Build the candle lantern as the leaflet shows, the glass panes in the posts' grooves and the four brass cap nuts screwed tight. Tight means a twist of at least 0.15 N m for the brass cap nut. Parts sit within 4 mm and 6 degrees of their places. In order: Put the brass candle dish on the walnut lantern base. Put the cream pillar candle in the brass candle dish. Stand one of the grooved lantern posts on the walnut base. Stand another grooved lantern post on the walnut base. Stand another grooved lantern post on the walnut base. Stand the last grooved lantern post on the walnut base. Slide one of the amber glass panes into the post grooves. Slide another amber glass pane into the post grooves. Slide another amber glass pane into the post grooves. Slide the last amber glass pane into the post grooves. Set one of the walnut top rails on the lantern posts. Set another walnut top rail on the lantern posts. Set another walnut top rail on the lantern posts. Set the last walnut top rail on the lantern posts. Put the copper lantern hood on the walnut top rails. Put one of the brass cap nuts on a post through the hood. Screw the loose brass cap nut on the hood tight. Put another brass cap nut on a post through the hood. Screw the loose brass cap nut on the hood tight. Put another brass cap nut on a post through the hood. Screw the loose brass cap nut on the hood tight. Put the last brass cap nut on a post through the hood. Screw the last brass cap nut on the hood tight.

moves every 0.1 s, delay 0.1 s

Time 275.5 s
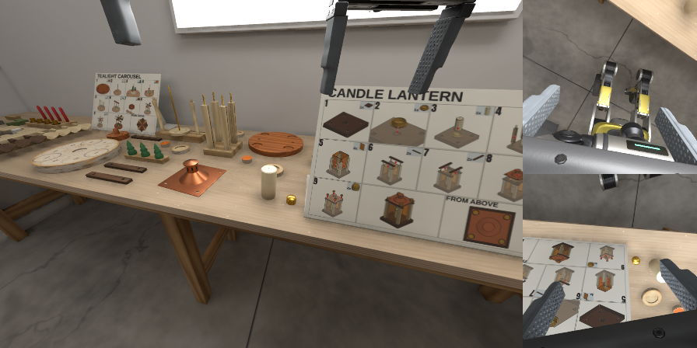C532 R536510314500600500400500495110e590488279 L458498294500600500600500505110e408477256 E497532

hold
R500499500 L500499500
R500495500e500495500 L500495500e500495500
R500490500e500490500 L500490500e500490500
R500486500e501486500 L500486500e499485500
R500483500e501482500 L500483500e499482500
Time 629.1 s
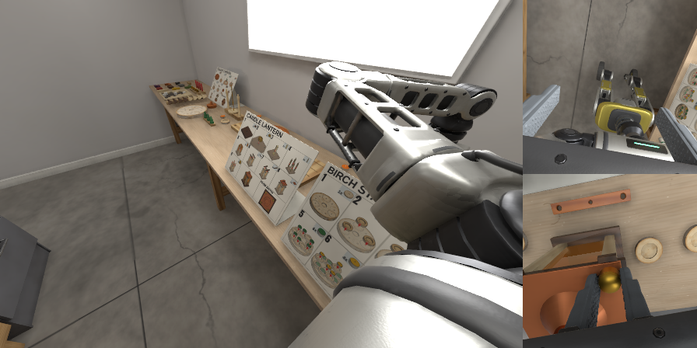C540 R604586343500600500455500589025e533525337 L430494263500600500582500557110e409473203 E465540

hold
R500499500500502500500
hold
hold
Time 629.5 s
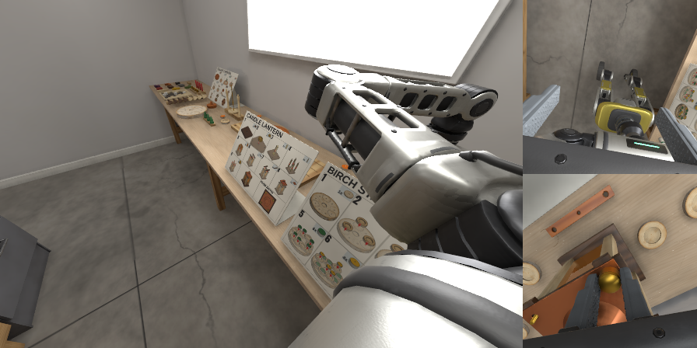C540 R604586343500600500473500596025e532525337 L430494263500600500582500557110e409473203 E465540

R500500500500500500515
R500500500500500500510
hold
hold
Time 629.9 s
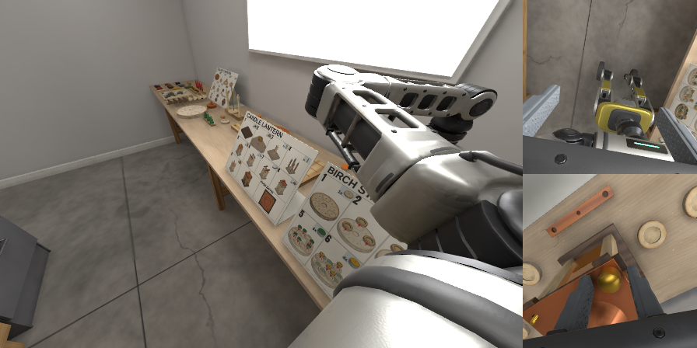C540 R604586343500600500473500596035e533525337 L430494263500600500582500557110e410473203 E465540

R500500500500496500500
R500500500500478500500
R500500500500458500500
R500500500500449500500
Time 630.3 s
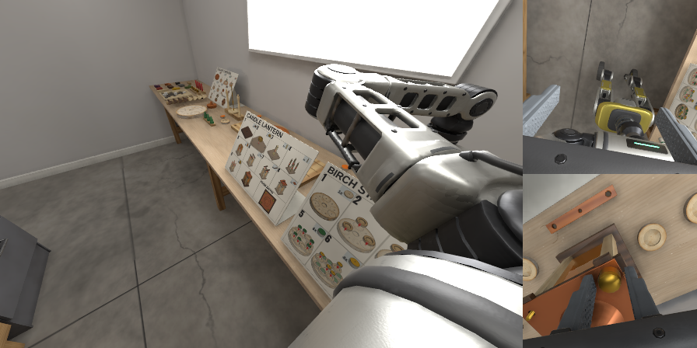C540 R604586343500600500452500588035e533524337 L430494263500600500582500557110e410473203 E465540

R500500500500448500500
R500500500500447500500
R500499500500447500500
R500499500500447500500
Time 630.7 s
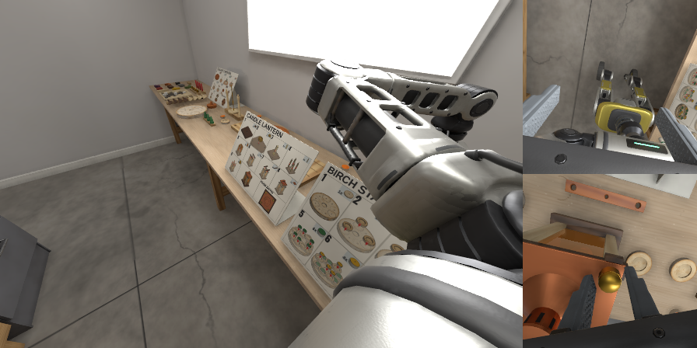C540 R604586343500600500404500528035e533522337 L430494263500600500582500557110e410473203 E465540

R500500500499447500500e500489498
R500500500499447500500
R500500500500447500500
R500500500500448500500
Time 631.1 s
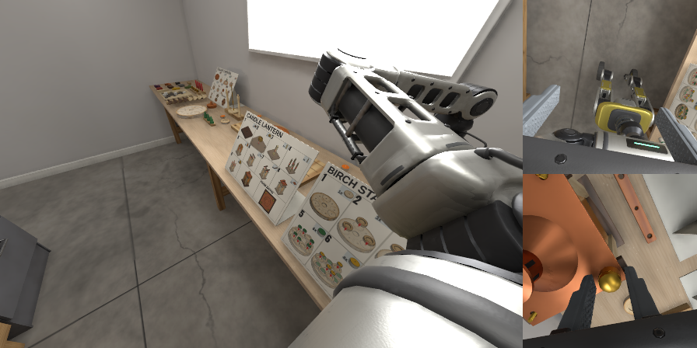C540 R604585344500600500412500452035e534518336 L430494263500600500582500557110e410473203 E465540

R500500499500448500500
R500500500500447500500
R500500500500447500500
R500500500500447500500
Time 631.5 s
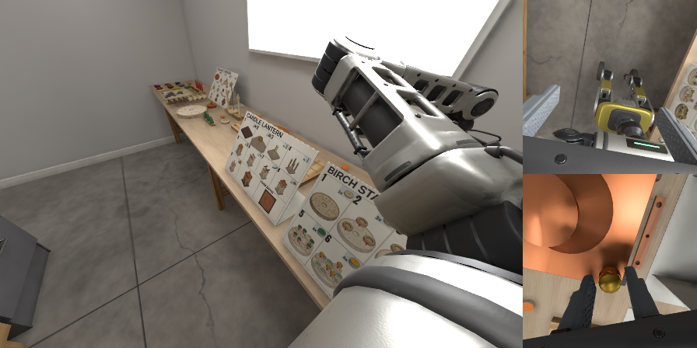C540 R604586343500600500472500404035e535514335 L430494263500600500582500557110e410473203 E465540

R500500500500447500500
R500500500500447500500
R500499500500448500500
R500499500500448500500
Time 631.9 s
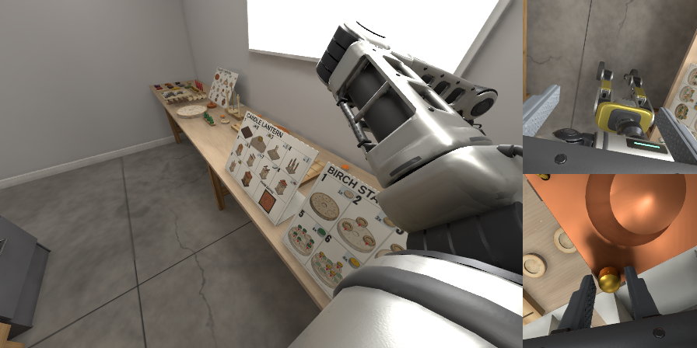C540 R604586343500600500549500413035e536509334 L430494263500600500582500557110e410473203 E465540

R500500500500447500500
R500500500500447500500
R500500500500447500500
R500500500500447500500
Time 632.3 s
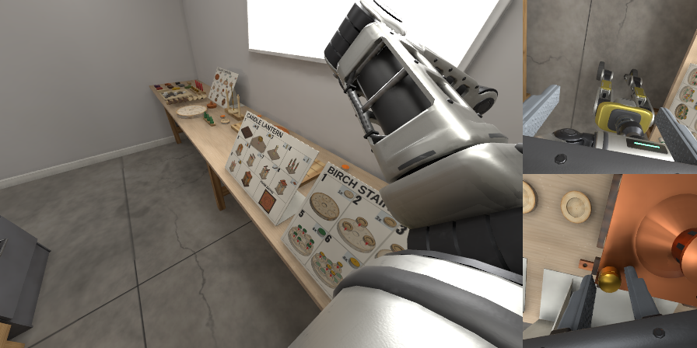C540 R604585343500600500596500473035e538504332 L430494263500600500582500557110e410473203 E465540

R500500500500447500500
R500500500500447500500
R500500500500448500500
R500500500500448500500
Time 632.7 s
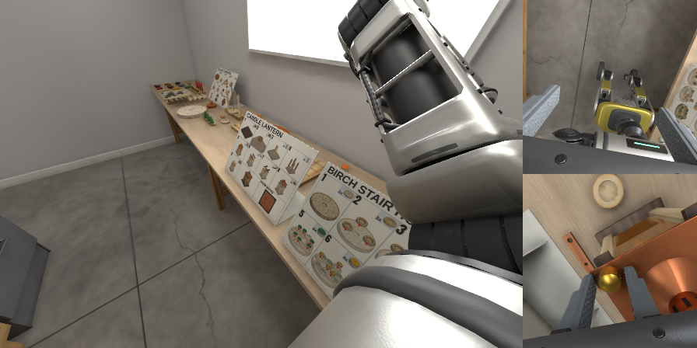C540 R604586343500600500587500549035e542498329 L430494263500600500582500557110e410473203 E465540

R500500500500447500500
R500500500500447500500
R500499500500451500500
R500499500500469500500
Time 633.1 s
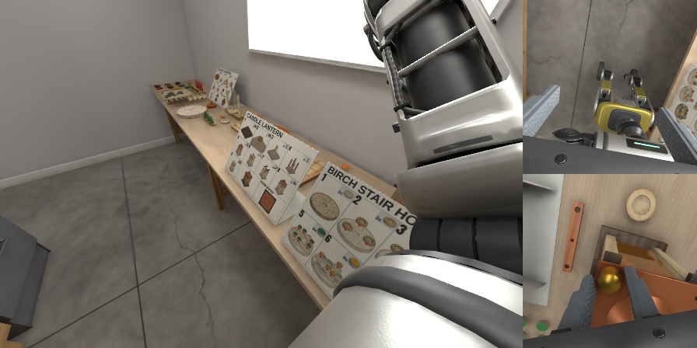C540 R605585343500600500527500596035e547491325 L430494263500600500582500557110e410473203 E465540

R500500500
hold
hold
R500500500500500500466
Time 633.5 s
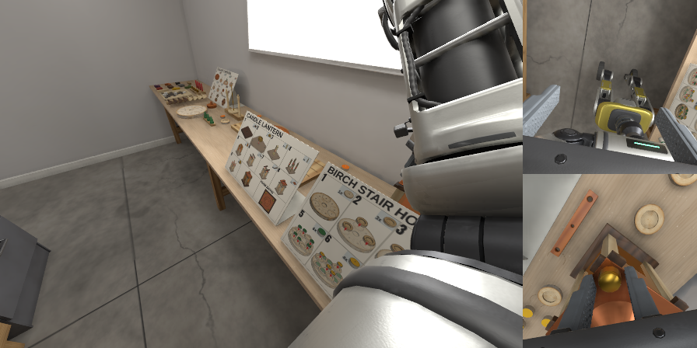C540 R604585343500600500509500600035e548490324 L430494263500600500582500557110e410473203 E465540

hold
hold
hold
R500500500500504500500
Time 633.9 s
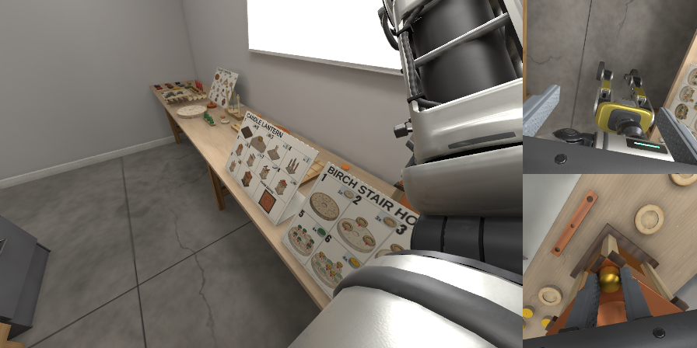C540 R604585343500600500509500600025e548490324 L430494263500600500582500557110e410473203 E465540

R500500500500522500500
R500500500500542500500
R500500500500551500500
R500500500500552500500
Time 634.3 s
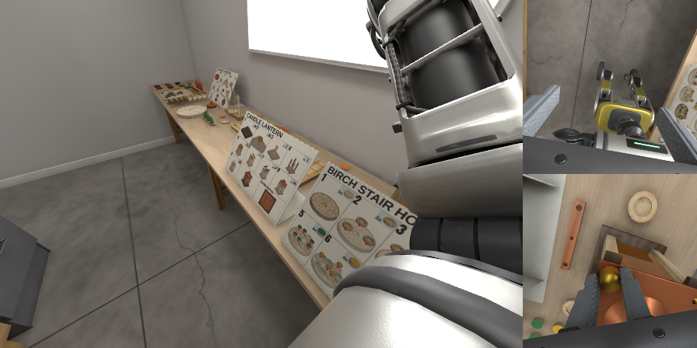C540 R604585343500600500557500582025e544494327 L430494263500600500582500557110e410473203 E465540

R500500500500553500500
R500500500500553500500
R500500500500553500500
R500500500500552500500
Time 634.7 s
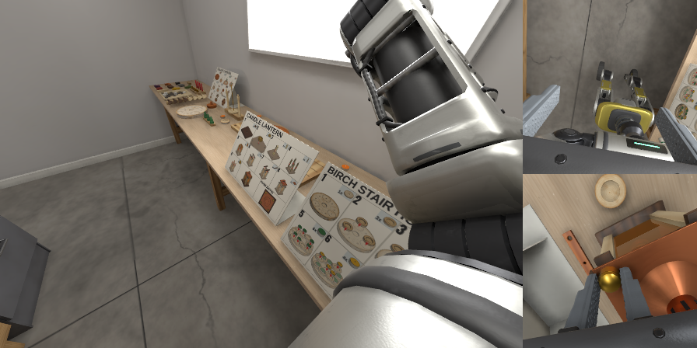C540 R604585343500600500598500517025e540501331 L430494263500600500582500557110e410473203 E465540

R500500500500552500500
R500500500500553500500
R500500500500553500500
R500500500500553500500
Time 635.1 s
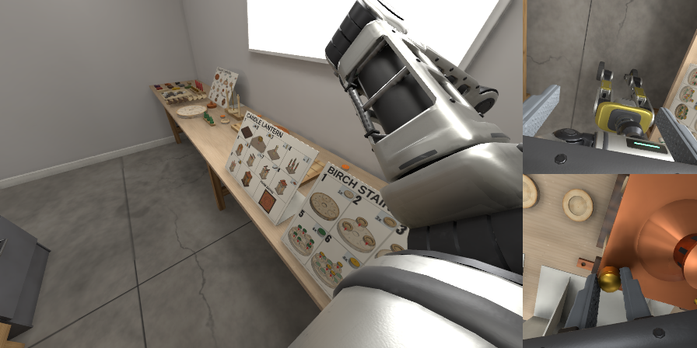C540 R604585343500600500582500443025e537507333 L430494263500600500582500557110e410473203 E465540

R500500500500553500500
R500500500500553500500
R500500500500553500500
R500500500500553500500
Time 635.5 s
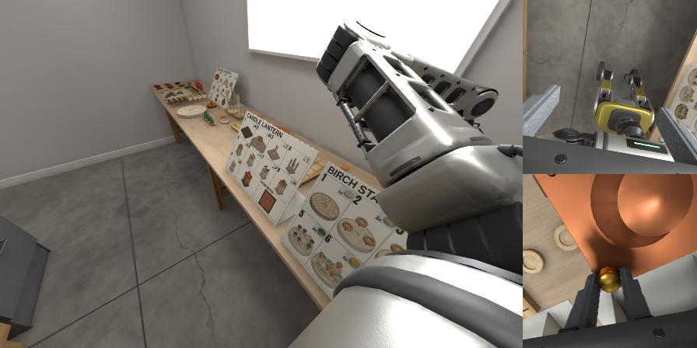C540 R604585343500600500517500401025e535512335 L430494263500600500582500557110e410473203 E465540

R500500500500553500500
R500500500500553500500
R500500500500552500500
R500500500500552500500
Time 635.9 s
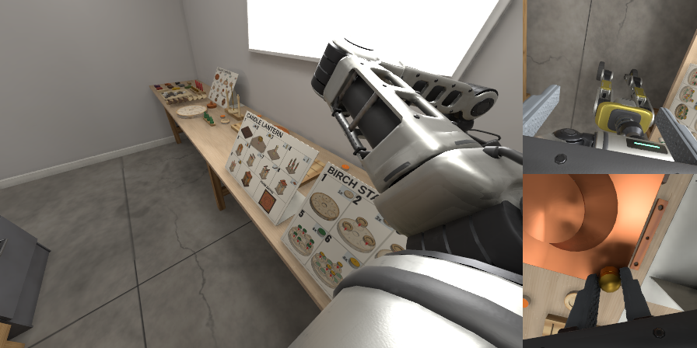C540 R604586343500600500442500418025e534517336 L430494263500600500582500557110e410473203 E465540

R500500500500553500500
R500500500500553500500
R500500500500553500500
R500500500500553500500
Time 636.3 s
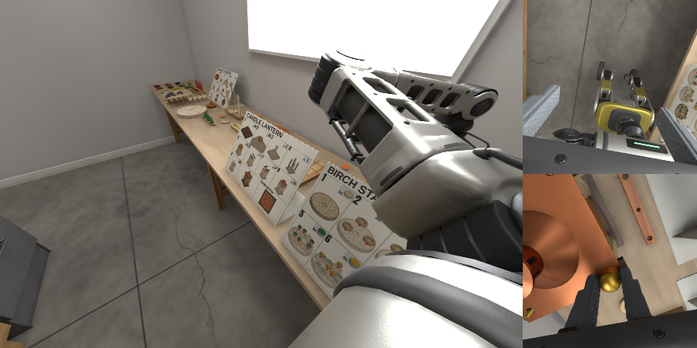C540 R604586343500600500401500484025e533520336 L430494263500600500582500557110e410473203 E465540

R500500500500553500500
R500500500500553500500
R500500500500553500500
R500500500500553500500
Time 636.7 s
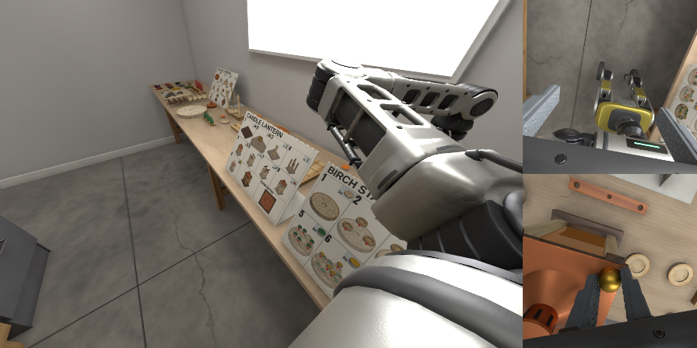C540 R604586343500600500419500559025e533523337 L430494263500600500582500557110e410473203 E465540

R500500500500553500500
R500500500500549500500
R500500500500531500500
hold
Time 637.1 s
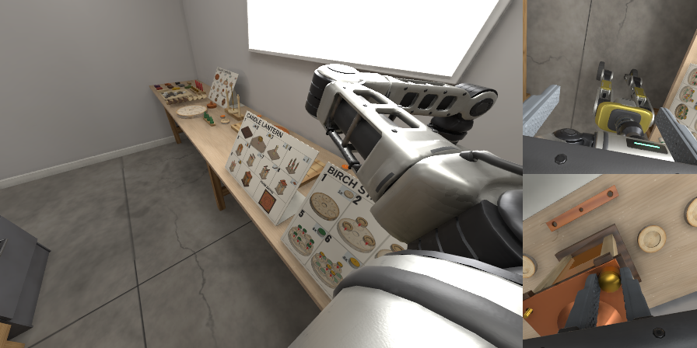C540 R604586343500600500471500596025e533525337 L430494263500600500582500557110e410473203 E465540

hold
R500500500500500500500
R500500500500500500515
R500500500500500500509
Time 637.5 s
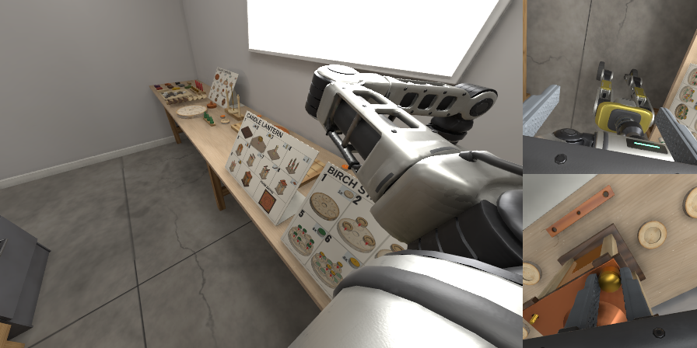C540 R604586343500600500473500596040e533525337 L430494263500600500582500557110e410473203 E465540

hold
hold
R500500500500497500500
R500500500500478500500
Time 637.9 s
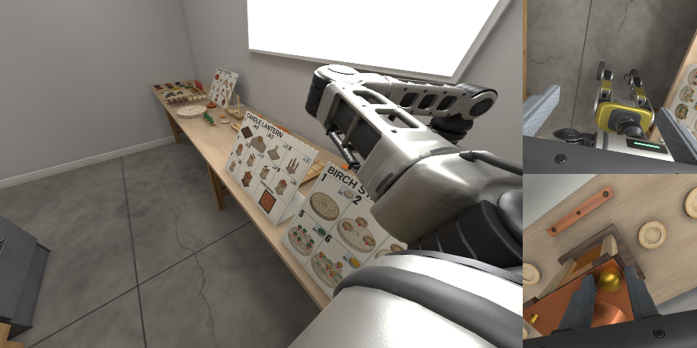C540 R604586344500600500471500596034e533525337 L430494263500600500582500557110e410473203 E465540

R500500499500458500500
R500500499500449500500
R499500500500448500500
R499500501500447500500
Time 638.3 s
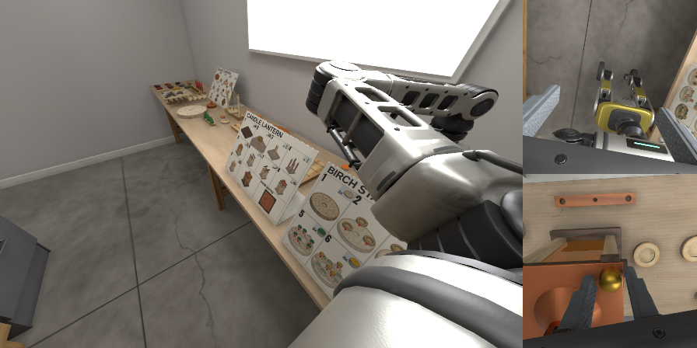C540 R604586343500600500417500556034e533523337 L430494263500600500582500557110e410473203 E465540

R500500500500447500500
R501500500500447500500
R500500500500447500500
R500500500500447500500
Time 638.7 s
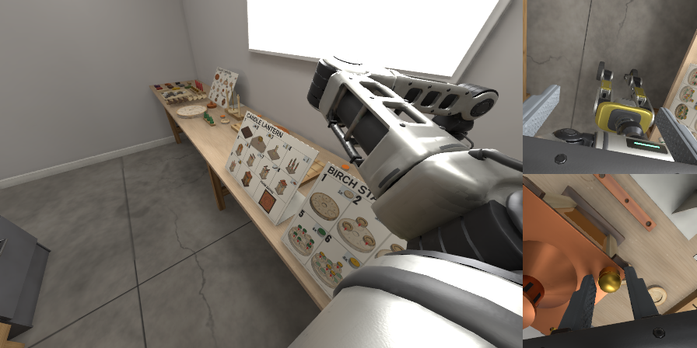C540 R604586343500600500402500480034e533521337 L430494263500600500582500557110e410473203 E465540

R500500500500447500500
R500500500500448500500
R500500500500448500500
R500500500500447500500
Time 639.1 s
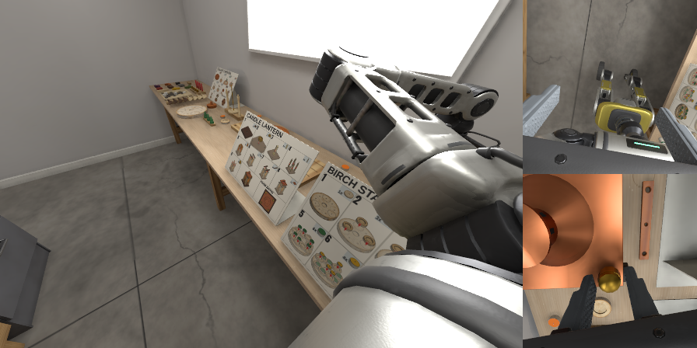C540 R604586343500600500445500417034e534518336 L430494263500600500582500557110e410473203 E465540

R500500500500447499500e502488497
R500500500500447499500
R500500500500447500500
R500500500500447500500
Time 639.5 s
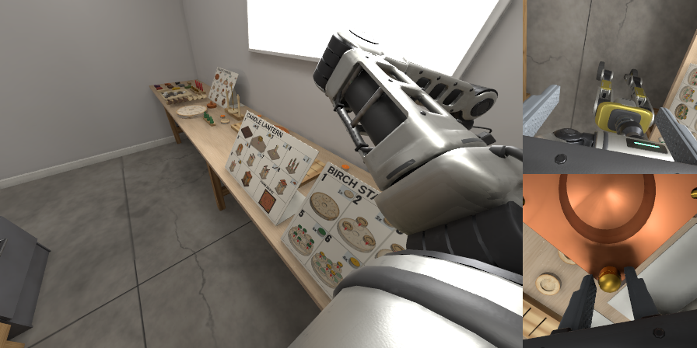C540 R604586343500600500521500402034e535513335 L430494263500600500582500557110e410473203 E465540

R500500500500447500500
R500500500500447500500
R500500500500448500500
R500500500500448500500
